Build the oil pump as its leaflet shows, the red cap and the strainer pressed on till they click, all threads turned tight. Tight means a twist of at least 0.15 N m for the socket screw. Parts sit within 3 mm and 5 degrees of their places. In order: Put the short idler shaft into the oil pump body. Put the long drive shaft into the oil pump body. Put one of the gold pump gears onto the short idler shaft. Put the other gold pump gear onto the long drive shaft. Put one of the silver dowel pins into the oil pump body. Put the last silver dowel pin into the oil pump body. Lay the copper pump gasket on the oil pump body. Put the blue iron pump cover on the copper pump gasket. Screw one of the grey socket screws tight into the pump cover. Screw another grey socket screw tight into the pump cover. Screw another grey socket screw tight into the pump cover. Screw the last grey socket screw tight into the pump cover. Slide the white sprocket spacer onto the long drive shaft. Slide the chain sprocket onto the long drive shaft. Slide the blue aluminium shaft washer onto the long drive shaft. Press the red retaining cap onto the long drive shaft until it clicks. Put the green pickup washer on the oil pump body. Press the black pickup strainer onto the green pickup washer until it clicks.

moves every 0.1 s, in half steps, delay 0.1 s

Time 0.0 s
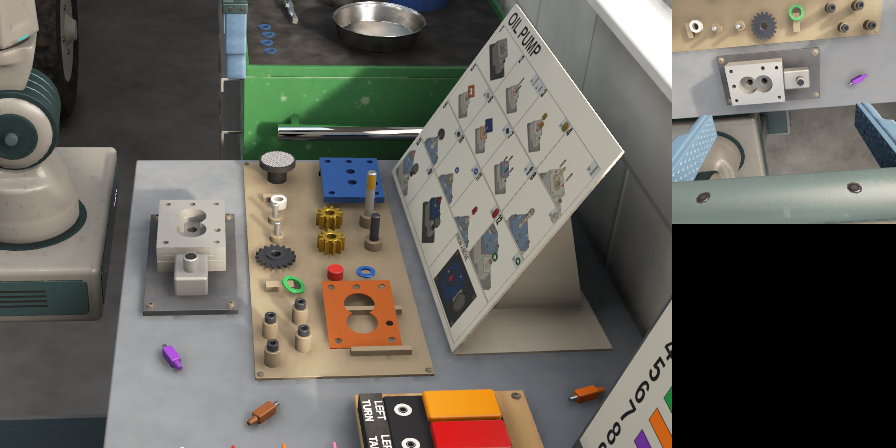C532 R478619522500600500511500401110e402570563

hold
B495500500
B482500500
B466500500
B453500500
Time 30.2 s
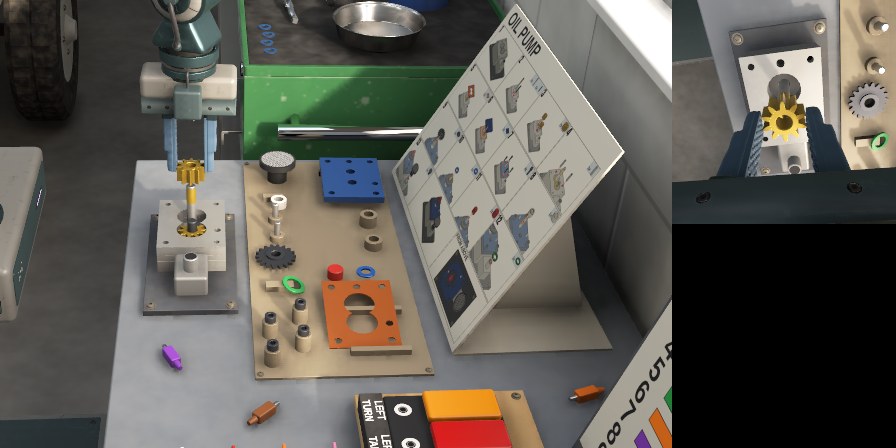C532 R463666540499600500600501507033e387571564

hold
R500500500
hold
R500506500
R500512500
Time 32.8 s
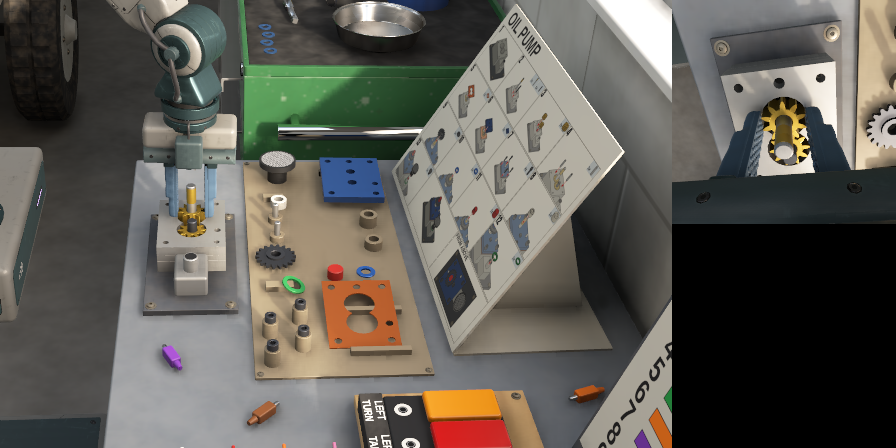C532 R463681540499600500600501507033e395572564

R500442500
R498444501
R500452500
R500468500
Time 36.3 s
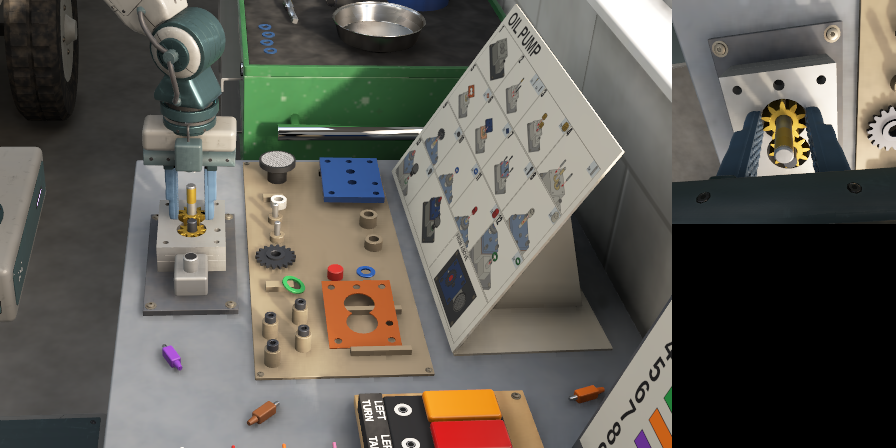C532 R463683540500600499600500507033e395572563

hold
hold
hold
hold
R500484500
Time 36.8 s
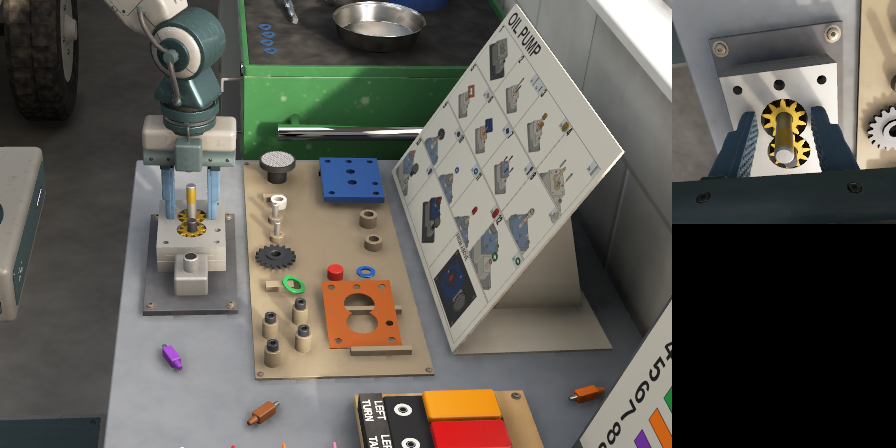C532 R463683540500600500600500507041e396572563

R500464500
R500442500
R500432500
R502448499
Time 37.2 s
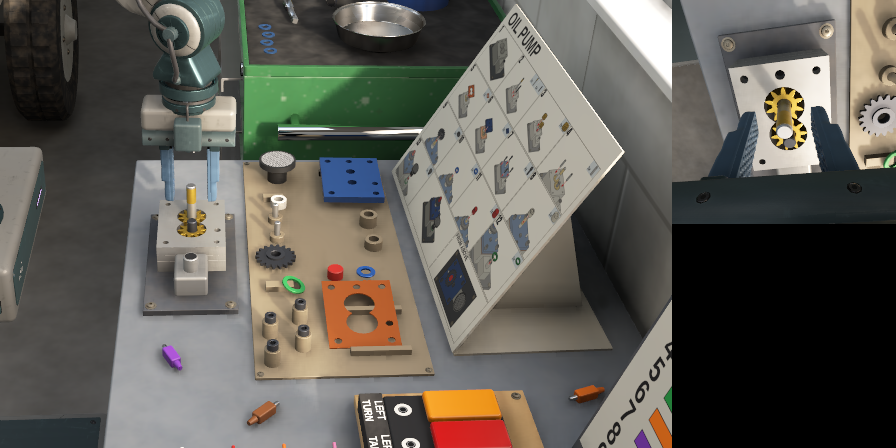C532 R463674540500600499600500507041e391572564

R509472501
R531492504501498502500
R560498507500496500489
R591508510500496500500e584520515
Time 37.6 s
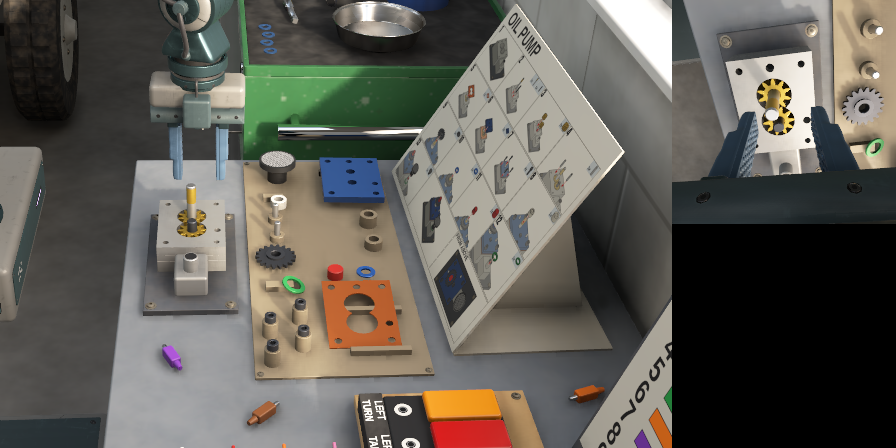C532 R467669540499600500600501508041e390571564

R607518515500496500500
R596538515500496500500
R569556510
R537552504
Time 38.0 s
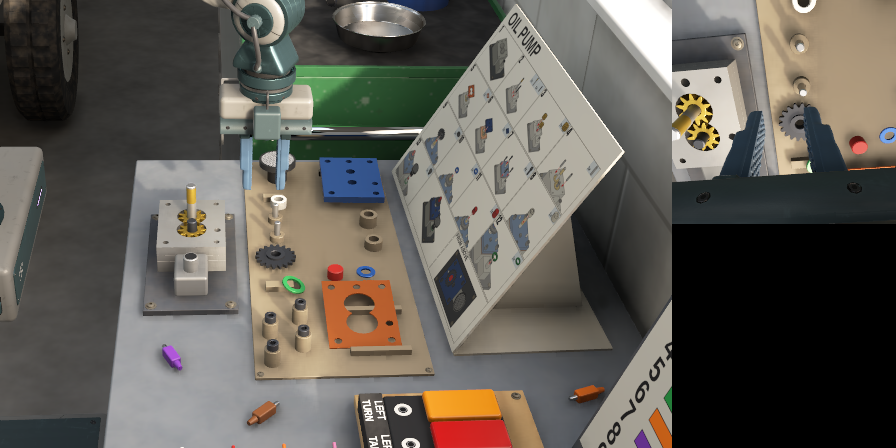C532 R487674543499600499599501511030e409577566

R513538502
R501518497
R497506499
hold
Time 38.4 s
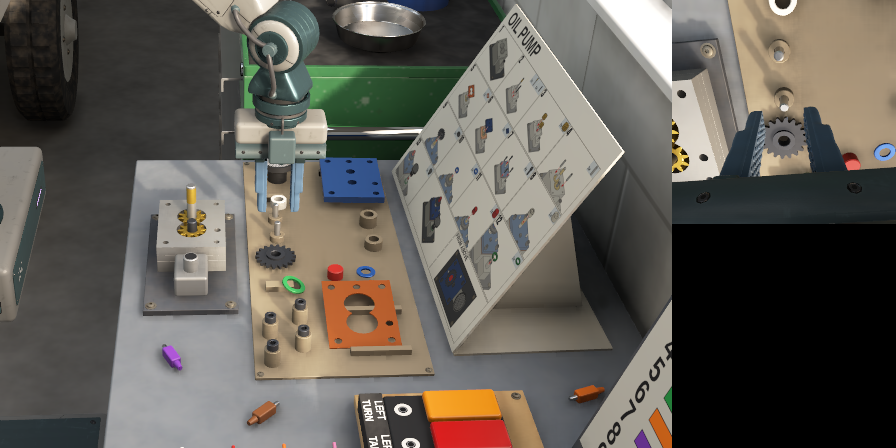C532 R490681543499600500599501510030e416580567

R500500500
R500502500
R500512500
R498524501500500500486
R500530500
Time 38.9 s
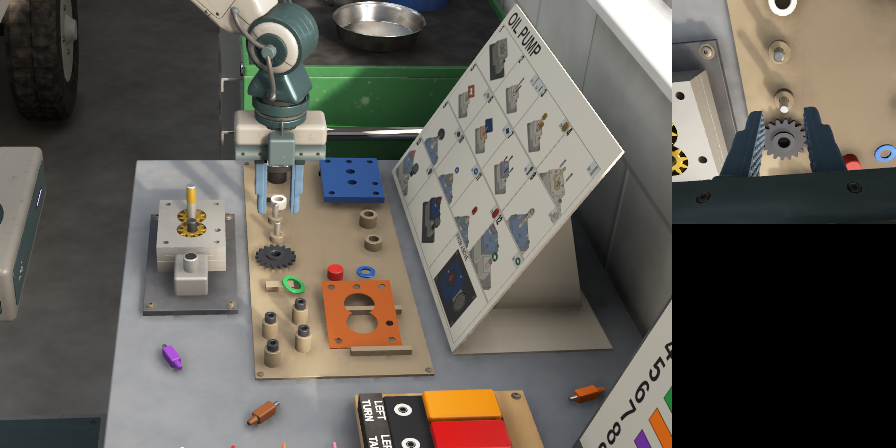C532 R490682543500600500599500510030e417580567

R500532500
R501526502
R500518500
R500508500
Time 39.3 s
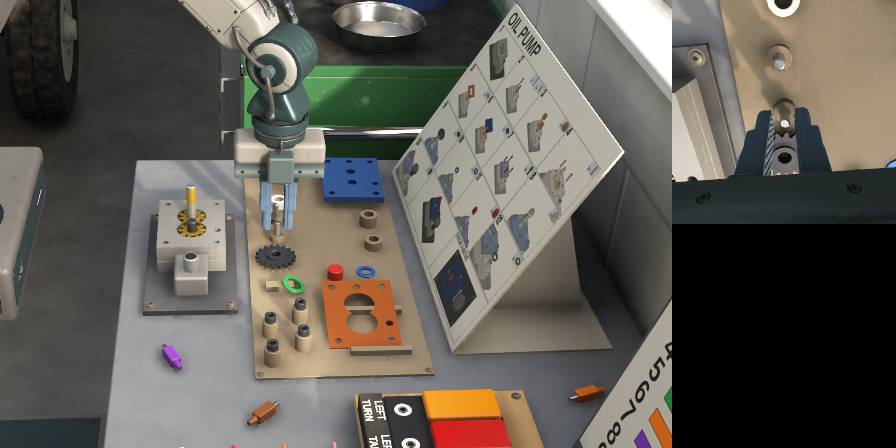C532 R490688543500600500599500510016e420582566

hold
hold
R500500500500500500484
hold
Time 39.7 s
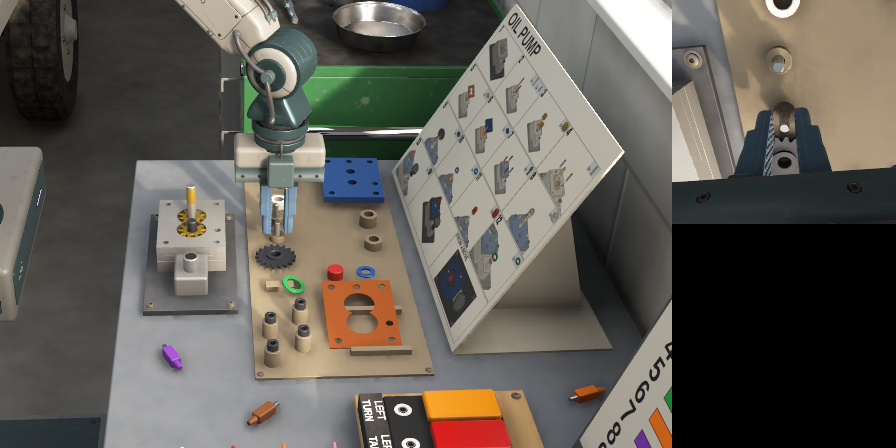C532 R490689543500600500599500510016e420582566

hold
hold
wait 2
R500486500
R500468500
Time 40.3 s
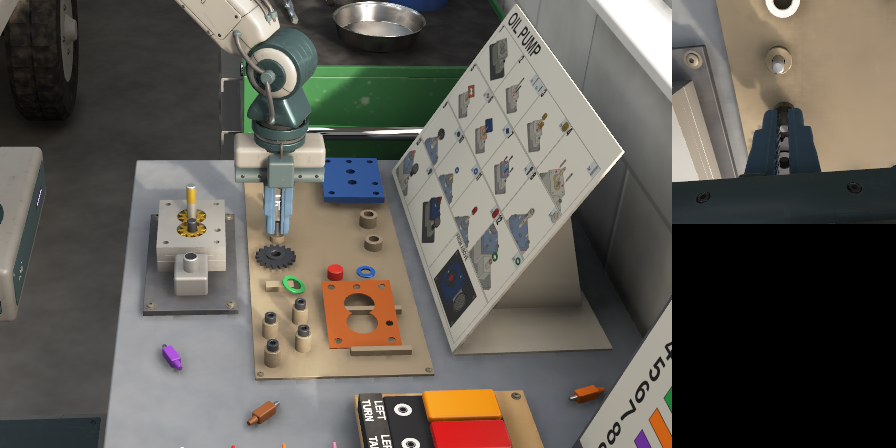C532 R490689543499600500599501510007e420582566

R498448501
R495440498
R481452490
R465474478
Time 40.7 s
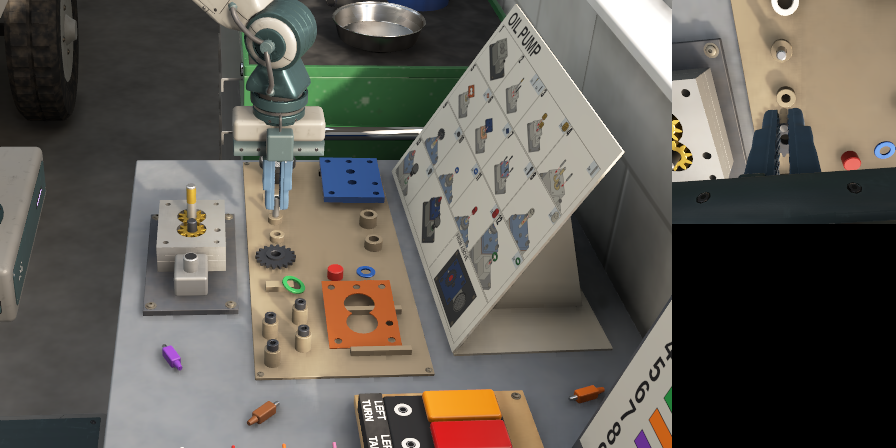C532 R489679543500600500599500511007e415580566

R442490463
R426496454
R432500456
R449502469
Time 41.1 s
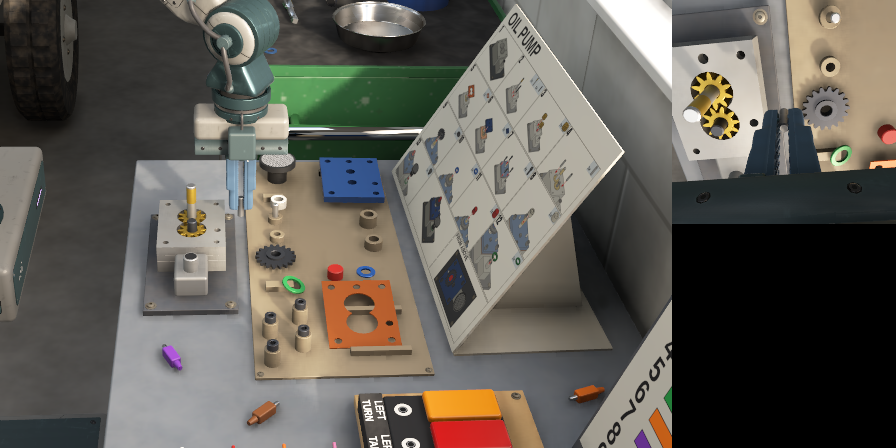C532 R477676535500600500599500510007e406576564

R473504484
R489504493
hold
hold
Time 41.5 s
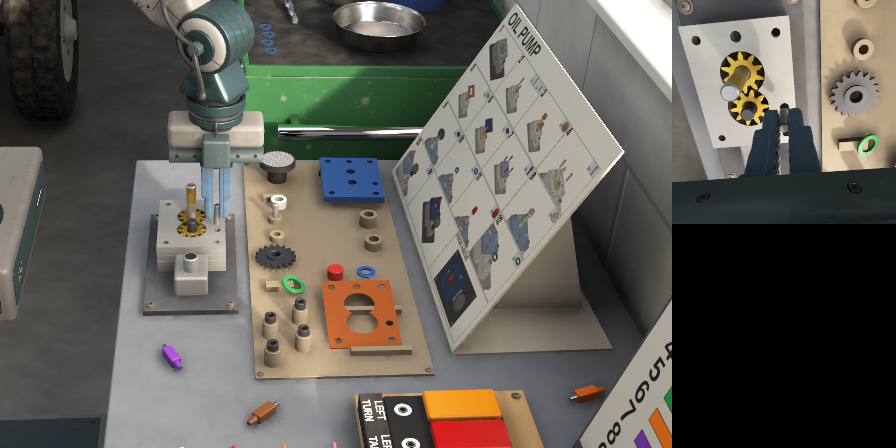C532 R472677532500600500599500511007e402574563

hold
R500506500
R502512499
R502514499
R500510500
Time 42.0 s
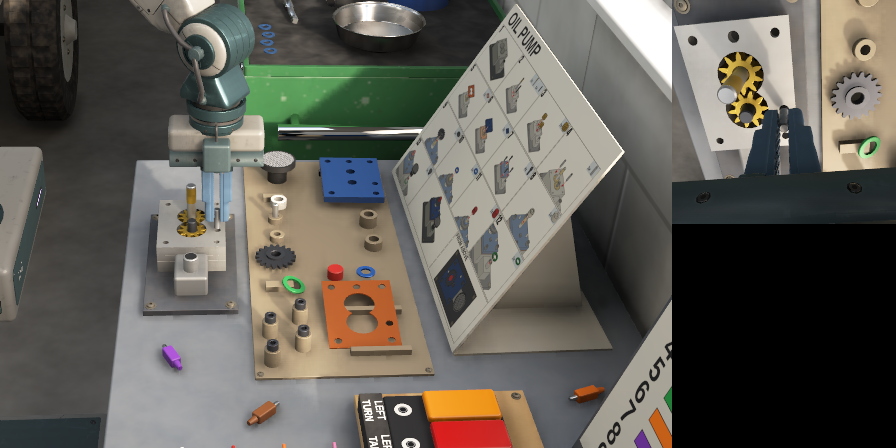C532 R472679532500600500599500511007e403574563

R498510501
R500512500
R500514500
R500510500
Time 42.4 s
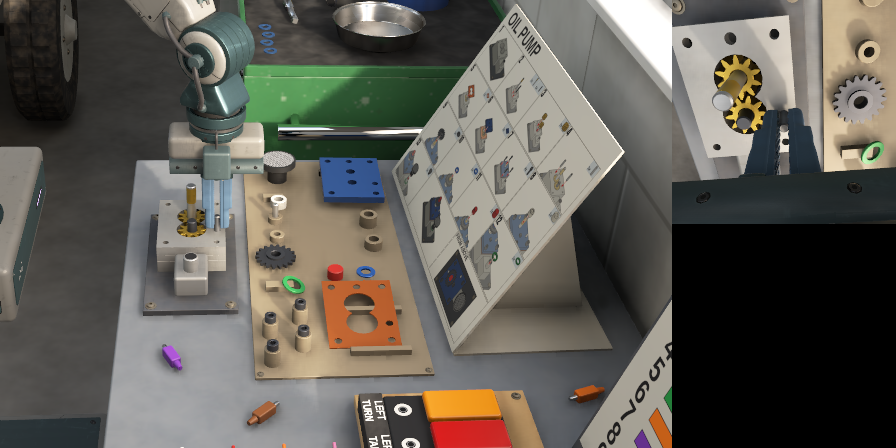C532 R472681532500600500599500511007e404575562

R500506500
hold
hold
R500500500502500499510
R500500500502500499508
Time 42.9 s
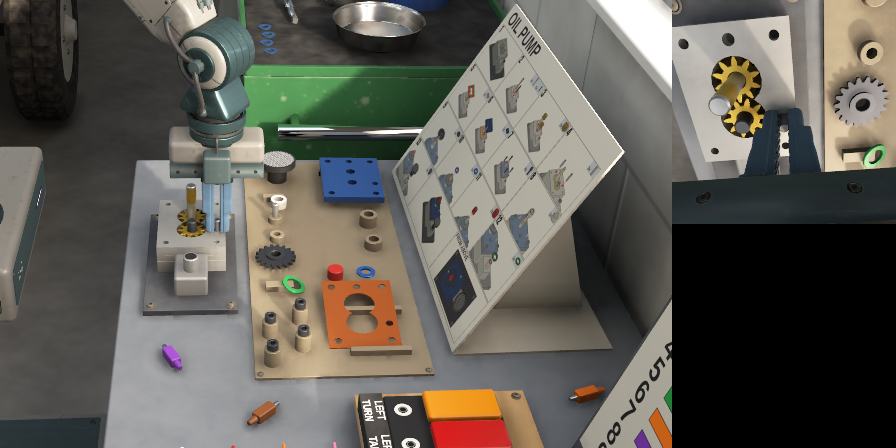C532 R472682532500600500599500511007e405575562

hold
hold
hold
hold
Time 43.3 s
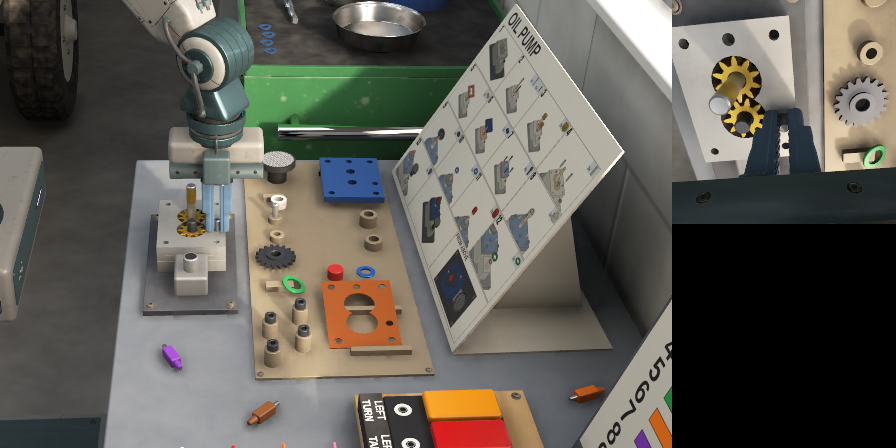C532 R472682532500600501599500510013e405575562

hold
hold
R500486500
R500472500
R500468500
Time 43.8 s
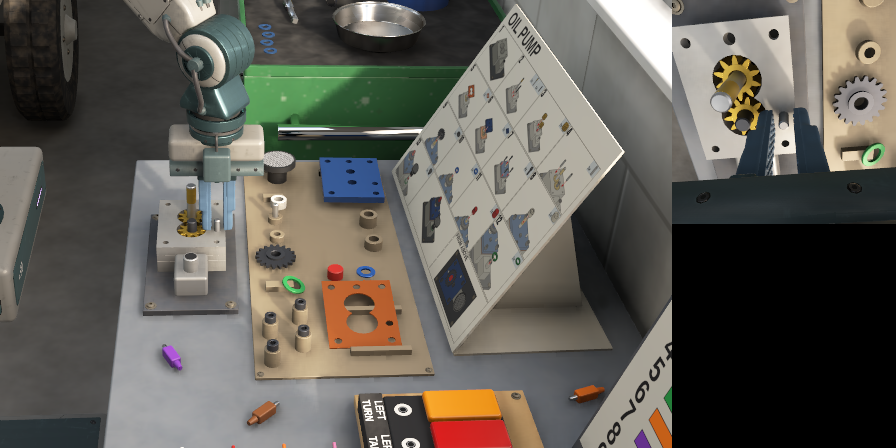C532 R472680532500600501599500511015e404575562

R501476502
R508486512
R520494527498498501515
R539500550
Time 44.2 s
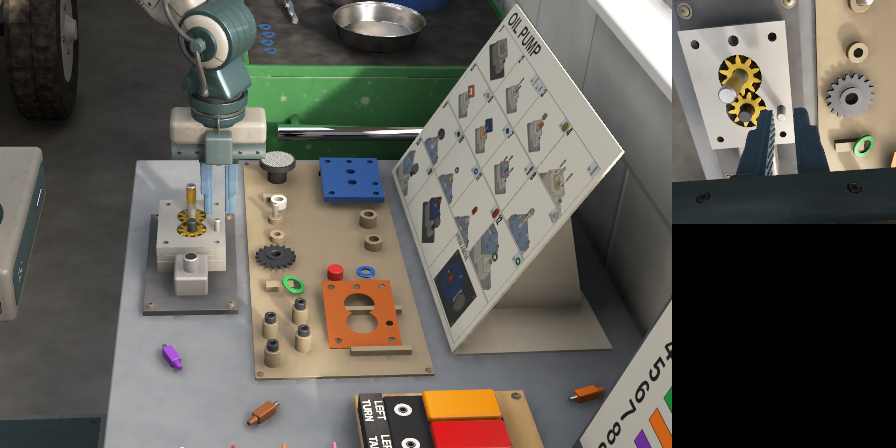C532 R473676534500600500599500511015e402574563

R554502568500500500500
R560502579
R559502577e538516529
R543508557
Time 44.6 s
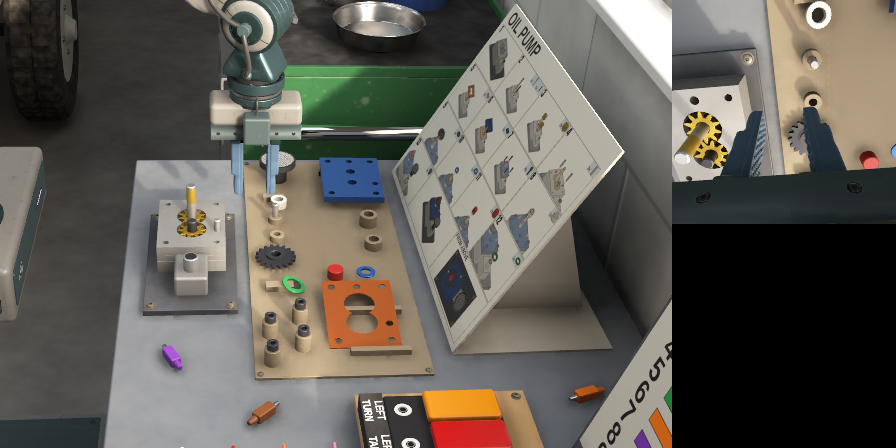C532 R484676548500600500599500511030e407576566

R527516535
R512520515
R504522505
R500516500
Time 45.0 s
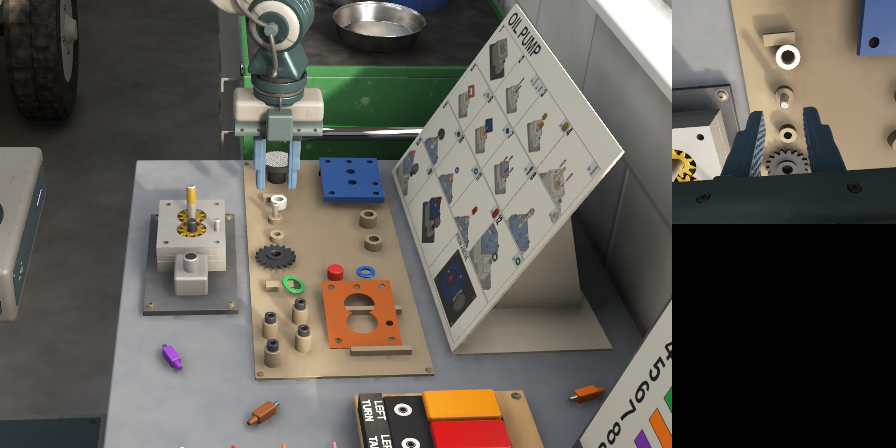C532 R489680555499600500599501511030e413579570

hold
hold
hold
R499512498
R499524498500500500486
